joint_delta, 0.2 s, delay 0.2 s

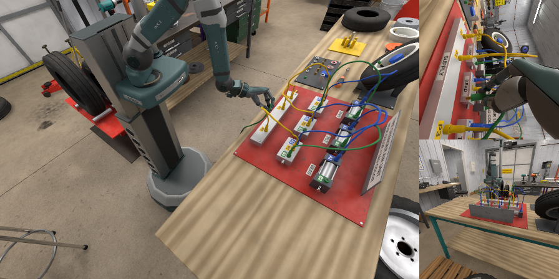R joints -25 43 130 -61 -44, 554 215 970, 69 -14 -71, 48 83 30, 0, tips 11 40 123, 26 55 127, 3 46 123. Torso joints 739. Base. Camera 714 -446 1570, -39 49 -78, 84 53 -8

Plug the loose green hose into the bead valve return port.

R516549417505452500t507523489i494482493m502494496 B500500500
